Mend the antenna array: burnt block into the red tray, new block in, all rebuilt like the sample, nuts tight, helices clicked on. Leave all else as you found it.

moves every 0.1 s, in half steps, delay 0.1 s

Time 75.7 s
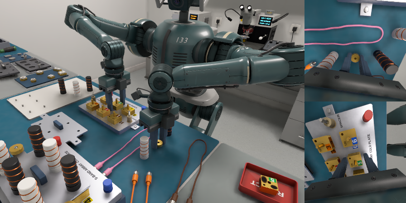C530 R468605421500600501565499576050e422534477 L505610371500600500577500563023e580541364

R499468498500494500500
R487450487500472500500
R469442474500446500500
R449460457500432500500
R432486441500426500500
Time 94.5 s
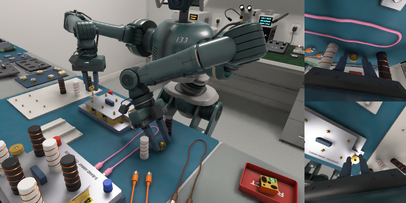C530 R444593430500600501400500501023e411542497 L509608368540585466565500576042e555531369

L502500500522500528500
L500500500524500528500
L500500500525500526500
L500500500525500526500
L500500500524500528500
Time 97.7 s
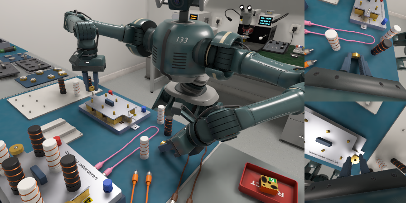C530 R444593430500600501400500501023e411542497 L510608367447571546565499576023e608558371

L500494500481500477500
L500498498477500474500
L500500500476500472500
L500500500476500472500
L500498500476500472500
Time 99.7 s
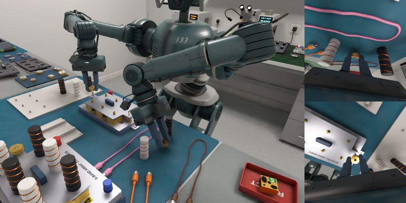C530 R444592430500600501400500501023e411542497 L510606367541584465566500576023e555530369

L500502500481500477500
L500512500487500487500
L500518500494500492500
L500514500499500498500
hold
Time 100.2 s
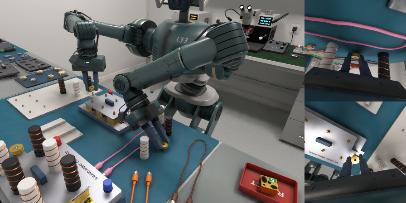C530 R444593430500600501400500501023e411542497 L510608367554570453566500575023e543532373

hold
hold
L500504500502500500515
hold
hold
hold
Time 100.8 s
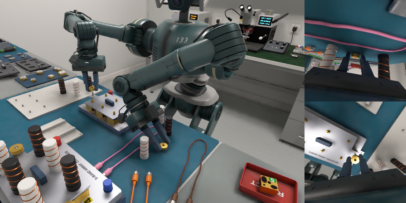C530 R444593430500600501400500501023e411542497 L510608367555569453566499576035e542533373

L500500500503500505500
L500498500509500512500
L500498500514500518500
L500500502519500523500
L500502502523500526500
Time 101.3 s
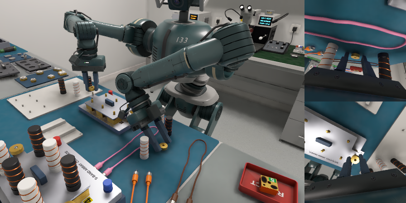C530 R444592430500600501400500501023e411542497 L510608367549577458565500576038e548532371

L500502502522500528500
L500504500522500528500
L500504500523500526500
L500504502523500526500
L500502502525500526500e561514494
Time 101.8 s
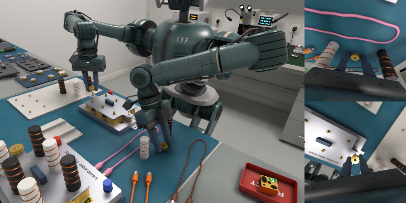C530 R444593430500600501400500501023e411542497 L510609367527593477565500576038e566534366

L500502500523500526500
L498502500521500525500
L500504502518500521500
L500502500513500515500
L500500500508500510500
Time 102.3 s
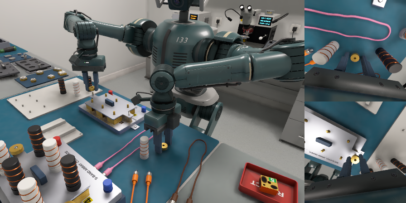C530 R444593430500600501400500501023e411542497 L509610368504600497565500576038e581539365

hold
hold
L500500500500500500462
hold
hold
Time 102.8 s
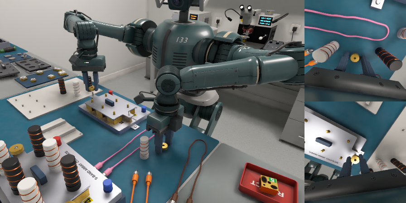C530 R444593430500600501400500501023e411542497 L509610368499600501565500576035e584541365

hold
hold
hold
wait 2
L497476503500502498500
R498500501 L489452512
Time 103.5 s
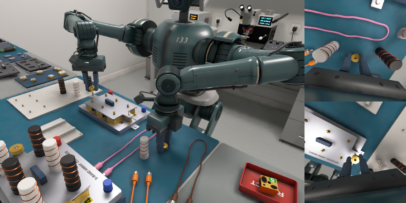C530 R444593430500600501400500501023e411542497 L509609368500600501565500576023e584541365

L470438532500504500500
L451438552500506500500
L435454565500506500500e430460508
L425476573500506500500
L422488576500506500500
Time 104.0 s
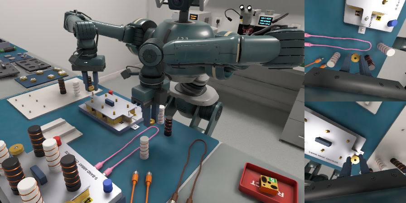C530 R443592431500600501400500501023e411542497 L497595380500600501569499573023e574533367

L427494573500506500500
L443494560500506502500
L459496544
L478498522
hold
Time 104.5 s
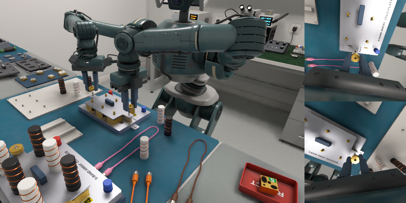C530 R443593431500600501400500501023e411542497 L481593397500600500572500569023e553528371

hold
hold
R500504500498500500500 L500506500
R502508500 L500512500
R502512500 L500512498
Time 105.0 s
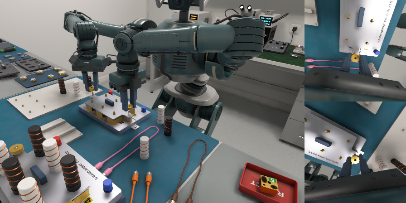C530 R443593431500600500400500501023e411542498 L481594397500600500572500569023e552528371

R500512500 L500510498
R500512500 L500512500
R500514500 L500514500
R500514500 L500514500
R500510500500508500500 L500510500500508500500
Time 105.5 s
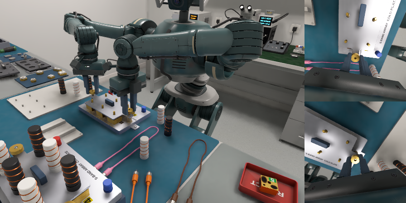C530 R443597431500600500400500501023e411544498 L481598397500600500572500569023e551530371

R500504500500546500500 L500506500500548500500
R500502500500588498500 L500504500500588500500
R498502500500606498500e501490504 L500504500500606500500
R498502500500608500500 L500504500500610500500
R498502500500608500500 L500504500500610500500e499514496
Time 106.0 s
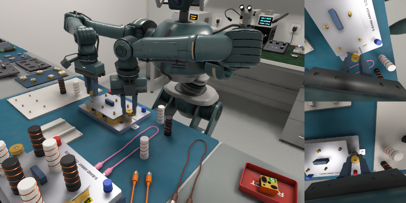C530 R443597431500600500422500562023e411543498 L481598397500600501599500511023e551534369

R498502500500610500500e503486503 L500504500500610500500
R498502500500610500500 L500504498500610500500
R498502501500610500500 L500504498500610500500
R498502501500608500500e503484505 L500504498500610500500
R500502502500608500500 L500504498500610500500
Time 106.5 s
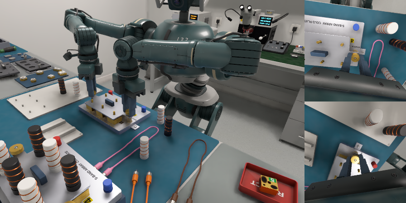C530 R443598431500600501515499599023e412540498 L481598397500600501560501420023e551538368

R500502502500610500500 L500504498500610500500
R500502502500610500500 L500504498500610500500
R500502502500608500500e505482503 L500504498500610500500e501510496
R500502502500608500500 L500504498500610500500
R500502502500610500500 L500504498500610500500
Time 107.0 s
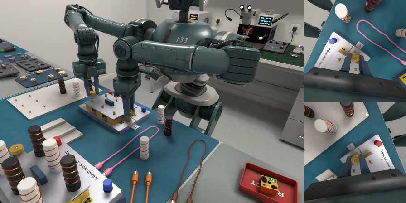C530 R444598431501600500593499537023e413535498 L481598397500600501461501408023e551542367

R500502500500610500500 L500504498500610500500
R500502500500608500500e508480502 L500504498500612500500
R500502500500608500500 L500504498500612500500
R500502500500608500500 L500504498500610500500e500508498
R500502500500610500500 L500504498500610500500
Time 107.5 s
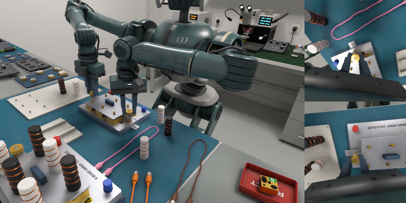C530 R444598431501600500579500439023e415531499 L481598397500600501401500488023e550546366

R500502500500610500500 L500504498500610500500
R500502500500608500500e510478500 L500504498500610500500
R500502498500608500500 L500504498500610500500
R499502498500608500500 L500504498500610500500
R499500498498610500500 L499504498500610500500
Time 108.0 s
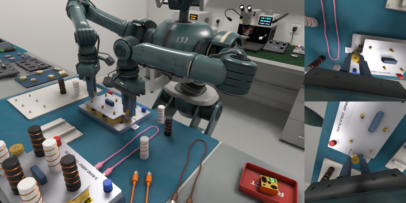C530 R444598431501600501487501401023e417526498 L481598397500600501440500580023e550549366

R499500498498602500500e515474499 L499504498500602500500e500504500
R499500498500562500500 L500504498500564500500
R499500498500522500500
L500504498500504500500
hold
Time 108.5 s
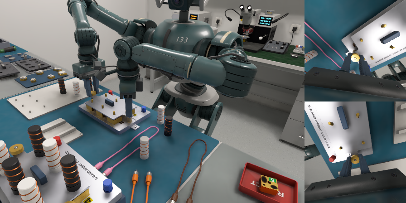C530 R444598431501600501433501426023e420521498 L481598397500600501495499600023e550550365

R499500498500498502511 L500504498500500500511
hold
hold
hold
R500500502500492500500 L500500500500492500500
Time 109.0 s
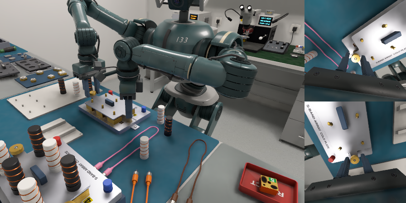C530 R444598430500600501433500425034e420521497 L481599397500600501495499600034e550550365

R500502500500454500500 L498500500500454500500
R502502500500412500500 L498500500500414500500
R501500502500394500500 L500500500500396500500
R500500502500392500500 L500500500500392500500
R500500500500392500500 L500498500500390500500e504486501
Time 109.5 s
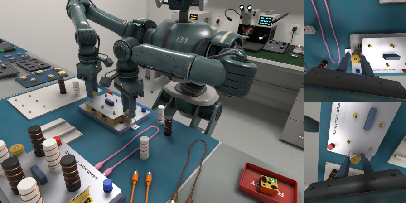C530 R444598431500600500493500400034e417525498 L481599397500600501435500576034e550550366

R500500500502392500500 L500498500500390500500
R500500502502392500500e494514501 L500500500500392500500
R500500502500390500500 L500500500500392500500
R500500500500390500500 L500500500500390500500
R500502500500392500500 L500500500500390500500e504486501
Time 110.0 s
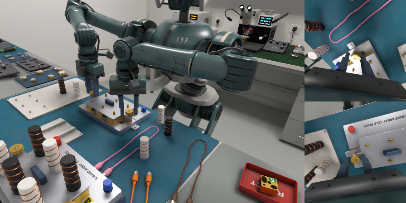C530 R444598431500600500583500444034e415530499 L481599397500600501402501482034e550547366

R500502500500392500500 L500500500500392500500
R500500502500392500500 L500500500500392502500
R500500500500392500500e496512501 L500500500500390502500
R498500500500390500500 L500500500500390500500
R498500500500390500500 L500500502500392500500e501482504
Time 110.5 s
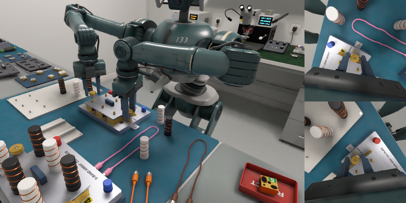C530 R444598431500600500590500543034e413535499 L481599397500600501466501406034e551543366

R498500500500392500500 L500500502500392500500
R500500500500392500500e496512501 L502500500500392500500
R500500498500392500500 L500500500500392500500
R500500498500390500500 L500500500500390500500
R500502500500390500500e499510498 L500498500500390500500e501480506
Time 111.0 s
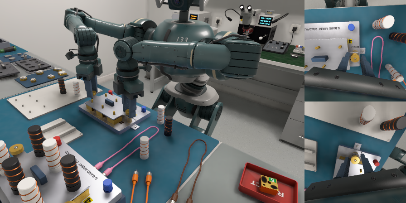C530 R443598431500600500508500600034e412539498 L481599397500600501564500423034e551539367

R500500500500392500500 L500500500500392500500
R502500500500392500500 L500500500500392500500
R500502498500390500500 L500500500500390500500
R500500498500390500500e499508498 L500498500500390500500
R502500500500392500500 L500500500500392500500
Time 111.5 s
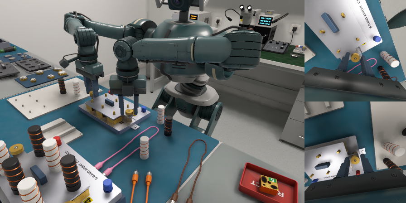C530 R443598430501600500418500557034e411543498 L481599397500600500599500517034e551535369

R502500500500400500500 L500500500500400500500e500478508
R500500500500438500500 L500500500500438500500
R500500500500478500500 L500500502500478500500
hold
L500500500
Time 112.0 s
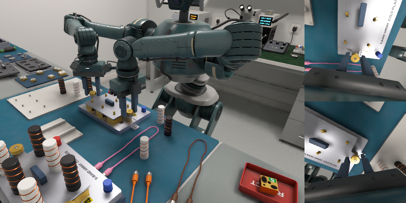C530 R444598431501600500400501501034e411545498 L481599397500600500572500570034e551531371

R500500500500502500466 L500500500500502500466
hold
hold
hold
R500500500500508500500 L500500500500508500500
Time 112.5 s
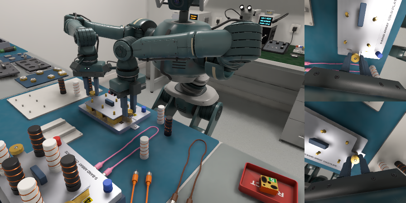C530 R444598431501600500400501502023e411545498 L481599397500600500572500569023e551531371

R500500500500546500500 L500500500500546500500
R498500500500586500500e501490502 L500500500500588500500
R498500500500604500500 L500500500500606500500
R498500500500608500500 L500500498500608500500
R498500500500610500500e503484503 L500500498500608500500
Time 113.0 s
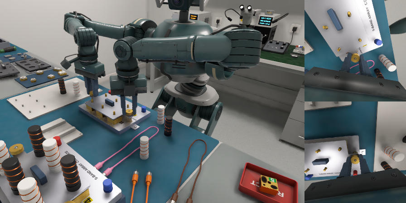C530 R444598431501600500421500562023e411543498 L481599397500600500600500510023e551534369

R498500500500610500500 L500500498500608500500
R498500501500610500500 L500500498500608500500e501512496
R498500501500610500500 L500500498500608500500
R498500501500608500500 L500500498500610500500
R498500501500608500500e506480501 L500500498500610500500
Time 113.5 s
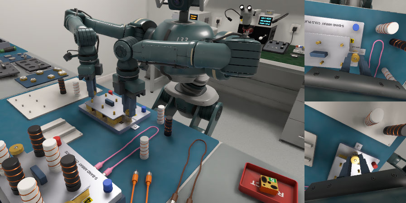C530 R444598431501600500515500599023e412540498 L481599397500600501559501419023e551538368

R500498502500610500500 L500500498500608500500
R500498502500610500500 L500500498500608500500
R500498502500608500500 L499500498500610500500
R500498502500610500500e506482501 L499500498500610500500e499508498
R500498502500610500500 L499500498500608500500
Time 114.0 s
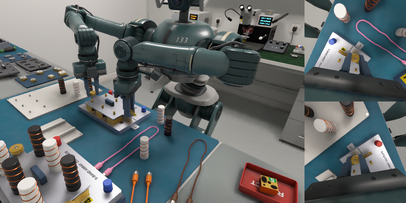C530 R444598431500600500593500537023e413536498 L481599397500600501459501409023e551543366

R500498502500608500500 L500500498500608500500
R500498502500608500500e508480502 L500500498500608500500
R500498502500610500500 L499500498500608500500
R500498500500610500500 L499500498500610500500
R500498500500608500500 L500500498500610500500e498506500
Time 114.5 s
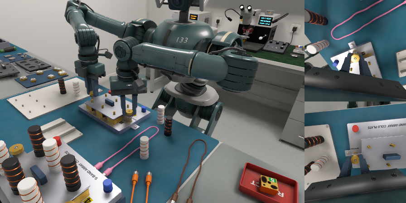C530 R444598431500600500579500438023e415531498 L481599397500600501401500488023e550547366

R500498500500608500500 L500500498500608500500
R500498500498610500500e512474501 L500500498500608500500
R500498500498610500500 L500500498500610500500
R500498500498608500500 L500500498500610500500
R498498500500608500500 L500500498500608500500
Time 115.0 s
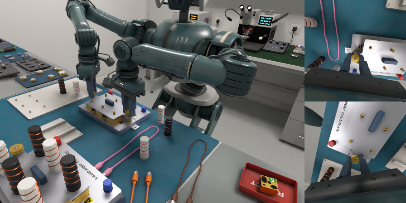C530 R444598431500600500487500401023e417526498 L481599397500600501440499580023e550549366

R499498498498602500500 L500500498500600500500e500502500
R499498498498564500500 L500500498500562500500
L500500498500522500500
hold
hold
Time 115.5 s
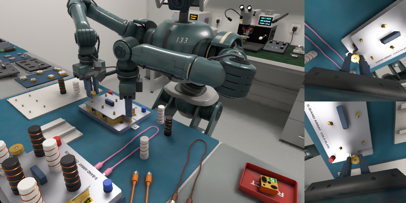C530 R444598431500600501433501426023e419522498 L481599397500600501496499600023e549551366

R499498498500500500511 L500500498500500500511
hold
hold
hold
R500500500498492500500 L500500500500492500500
